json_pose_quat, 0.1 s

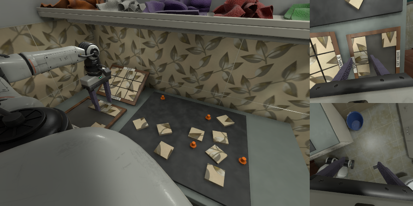R 419 -336 219, 0 0 -100, 0 -100 0, 128. L 211 666 45, -1 0 -100, -87 -50 0, 70. Base. Head 56 38. Camera 118 72 475, 44 65 -62, 83 -56 0
{"right": {"position": [0.419, -0.336, 0.219], "rotation": [0.000, -1.000, 0.001, 0.000], "gripper": 0.128}, "left": {"position": [0.211, 0.666, 0.045], "rotation": [0.001, 0.866, -0.500, -0.002], "gripper": 0.070}, "base": [0.000, 0.000, 0.000], "head": [0.978, 0.662]}

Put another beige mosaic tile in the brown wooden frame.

{"left": {"position": [0.220, 0.648, 0.059], "rotation": [0.001, 0.850, -0.527, -0.002]}}
